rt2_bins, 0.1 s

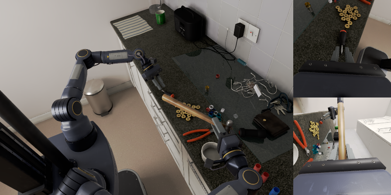R 607 -199 200, 18 98 0, 0 0 100, 24. L 564 247 41, 24 -65 -72, -94 -34 0, 18. Camera 307 -559 844, 13 68 -72, 92 -35 -17

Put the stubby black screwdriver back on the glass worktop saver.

0 128 128 128 128 128 128 255 128 127 123 128 128 127 214
